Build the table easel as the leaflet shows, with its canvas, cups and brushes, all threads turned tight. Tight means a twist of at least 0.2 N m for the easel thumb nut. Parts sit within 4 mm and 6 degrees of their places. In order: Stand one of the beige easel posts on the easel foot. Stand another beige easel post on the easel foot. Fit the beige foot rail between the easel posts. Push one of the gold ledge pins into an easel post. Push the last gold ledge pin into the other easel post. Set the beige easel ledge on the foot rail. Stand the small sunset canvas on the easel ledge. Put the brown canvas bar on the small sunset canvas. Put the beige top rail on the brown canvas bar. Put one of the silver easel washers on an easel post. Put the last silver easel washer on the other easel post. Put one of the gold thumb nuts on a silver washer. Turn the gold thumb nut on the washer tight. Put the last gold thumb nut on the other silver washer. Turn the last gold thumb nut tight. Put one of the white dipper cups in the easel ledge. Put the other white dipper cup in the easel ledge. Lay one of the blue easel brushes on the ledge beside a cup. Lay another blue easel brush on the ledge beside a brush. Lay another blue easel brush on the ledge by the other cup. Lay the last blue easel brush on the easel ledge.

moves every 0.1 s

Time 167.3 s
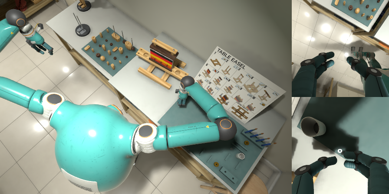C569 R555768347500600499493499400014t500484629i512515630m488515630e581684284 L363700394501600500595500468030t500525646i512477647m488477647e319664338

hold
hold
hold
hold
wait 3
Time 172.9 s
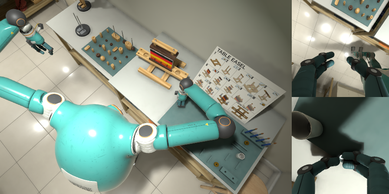C569 R555773348501600499494499400004t500490626i512511628m488511628e581686286 L363700395501600500595500467030t500525646i512477647m488477647e319664338

R500487500
R501491500
R500496500
R500499500
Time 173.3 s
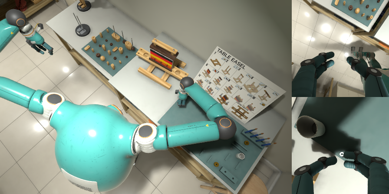C569 R555769348501600499494499400014t500484629i512515630m488515630e581684285 L363700395501600500595500468030t500525646i512477647m488477647e319664338

hold
hold
R500501500
R500501500500500501500
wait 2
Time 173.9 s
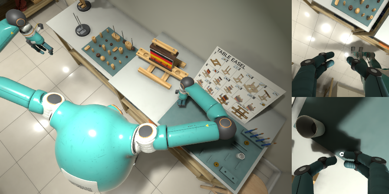C569 R555770348500600499494499400014t500484629i512515630m488515630e581684284 L363700395501600500595500468030t500525646i512477647m488477647e319664338

hold
hold
hold
R500499500
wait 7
R498504498
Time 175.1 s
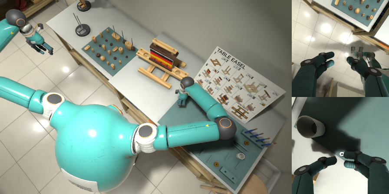C569 R555769348500600499494499400014t500484629i512515630m488515630e581684284 L363700395501600500595500467030t500525646i512477647m488477647e319664338

R496508496
R497509496
R499507498500500499500
R499505500
